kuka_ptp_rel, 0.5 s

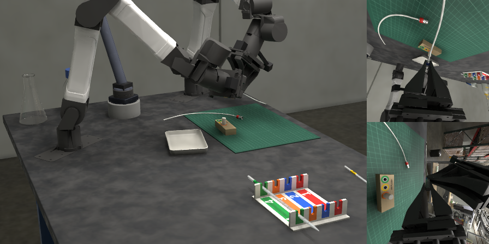R joints 35 14 121 -12 53 64, 346 66 111, 20 88 -43, 1 44 90, 11. L joints 23 14 95 66 54 -78, 357 105 101, -15 -57 -80, 97 -22 -2, 8. Camera 1194 -1382 581, -54 78 -32, 82 57 -2

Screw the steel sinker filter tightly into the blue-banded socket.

R: PTP_REL {A1 -0.26, A2 0.72, A3 6.72, A4 -6.94, A5 -0.54, A6 46.73}
R: GRIP(8.5)
L: PTP_REL {A1 0.02, A2 0.00, A3 0.00, A4 0.05, A5 0.09, A6 0.00}
L: GRIP(0.0)
